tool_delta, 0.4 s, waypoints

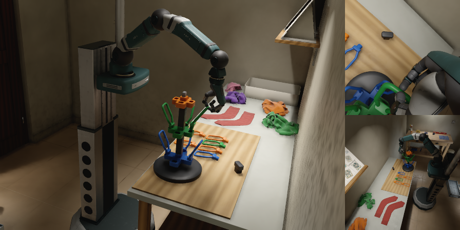R 192 530 1352, -54 80 26, 72 60 -34, 0, tips 18 35 107, 19 55 108, 7 45 63. Base. Camera 1727, 3 39 92, 100 -7 0

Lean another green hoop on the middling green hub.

R499505506500500500501t500507496i501494496m500500500 B500500500
